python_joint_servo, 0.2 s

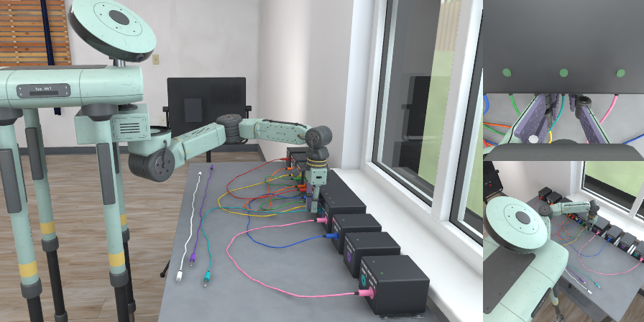R joints -39 99 88 94 -99 -93 -45, 754 -78 54, -2 1 -100, -18 -98 0, 13. Torso joints 590. Base. Camera 203 -1256 597, 23 93 -29, 97 -24 0
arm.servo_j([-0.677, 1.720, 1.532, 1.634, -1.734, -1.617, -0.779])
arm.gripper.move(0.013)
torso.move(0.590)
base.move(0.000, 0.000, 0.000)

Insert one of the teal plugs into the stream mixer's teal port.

arm.servo_j([-0.697, 1.719, 1.523, 1.669, -1.719, -1.602, -0.795])
arm.gripper.move(0.000)
